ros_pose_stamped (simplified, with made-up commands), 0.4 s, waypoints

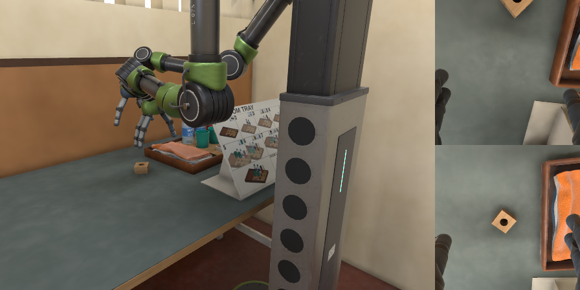R 591 89 201, 0 2 -100, 0 -100 -2, 126, tips 0 -75 145, 12 74 147, -12 74 146. L 411 118 165, 0 -2 -100, -1 -100 2, 126, tips 0 75 145, 12 -74 146, -12 -74 147. Base. Camera -375 684 448, 63 -71 -31, -75 -66 0
right_pose: {position: {x: 0.5912, y: 0.0893, z: 0.2007}, orientation: {x: -1.000, y: 0.000, z: 0.000, w: 0.011}}
right_gripper: {position: 0.1261}
right_thumb: {thumb_x: 0.0000, thumb_y: -0.0752, thumb_z: 0.1454}
right_index: {index_x: 0.0115, index_y: 0.0739, index_z: 0.1467}
right_middle: {middle_x: -0.0115, middle_y: 0.0741, middle_z: 0.1464}
left_pose: {position: {x: 0.4112, y: 0.1183, z: 0.1654}, orientation: {x: 1.000, y: -0.007, z: 0.001, w: 0.008}}
left_gripper: {position: 0.1261}
left_thumb: {thumb_x: 0.0000, thumb_y: 0.0748, thumb_z: 0.1452}
left_index: {index_x: 0.0115, index_y: -0.0743, index_z: 0.1463}
left_middle: {middle_x: -0.0115, middle_y: -0.0741, middle_z: 0.1469}
base: {forward: 0.0000, left: 0.0000, turn_left: 0.000}

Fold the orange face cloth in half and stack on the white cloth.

right_pose: {position: {x: 0.5804, y: 0.1267, z: 0.2281}, orientation: {x: -1.000, y: -0.006, z: 0.000, w: 0.000}}
right_thumb: {thumb_x: 0.0000, thumb_y: -0.0751, thumb_z: 0.1455}
right_index: {index_x: 0.0115, index_y: 0.0742, index_z: 0.1462}
right_middle: {middle_x: -0.0115, middle_y: 0.0740, middle_z: 0.1465}
left_pose: {position: {x: 0.4021, y: 0.1637, z: 0.1804}, orientation: {x: 1.000, y: -0.005, z: 0.000, w: 0.024}}
left_thumb: {thumb_x: 0.0000, thumb_y: 0.0744, thumb_z: 0.1459}
left_index: {index_x: 0.0115, index_y: -0.0734, index_z: 0.1462}
left_middle: {middle_x: -0.0115, middle_y: -0.0740, middle_z: 0.1470}
base: {forward: 0.0000, left: 0.0001, turn_left: 0.000}
